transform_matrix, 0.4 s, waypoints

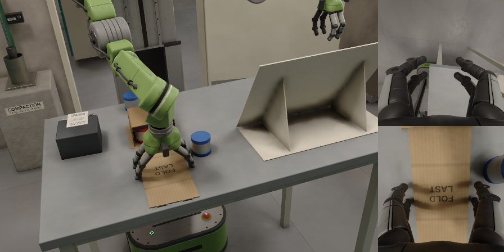R 511 -101 20, -31 2 -95, 7 100 0, 126, tips 18 -74 147, 18 74 147, -18 74 146, -18 -74 147. L 120 676 140, 0 0 -100, 100 7 0, 57, tips 19 36 146, 18 -36 146, -18 -37 146, -18 37 146. Base. Camera 1331 -252 635, -82 23 -52, 31 95 -8
right matrix: -0.948 0.070 -0.310 0.511 0.067 0.998 0.020 -0.101 0.311 -0.002 -0.951 0.020; gripper: 0.126; thumb: 0.018 -0.074 0.147; index: 0.018 0.074 0.147; middle: -0.018 0.074 0.146; ring: -0.018 -0.074 0.147
left matrix: -0.070 0.998 -0.001 0.120 0.998 0.070 -0.001 0.676 -0.001 -0.001 -1.000 0.140; gripper: 0.057; thumb: 0.019 0.036 0.146; index: 0.018 -0.036 0.146; middle: -0.018 -0.037 0.146; ring: -0.018 0.037 0.146
base: 0.000 0.000 0.000

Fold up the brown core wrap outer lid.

right matrix: -0.948 0.070 -0.310 0.511 0.067 0.998 0.020 -0.101 0.311 -0.002 -0.951 0.019; gripper: 0.102; thumb: 0.018 -0.058 0.146; index: 0.018 0.056 0.146; middle: -0.018 0.064 0.146; ring: -0.018 -0.065 0.147
left matrix: -0.070 0.998 0.001 0.120 0.998 0.070 -0.001 0.676 -0.001 0.001 -1.000 0.140; thumb: 0.019 0.037 0.146; index: 0.018 -0.037 0.146; middle: -0.018 -0.038 0.146; ring: -0.018 0.038 0.146
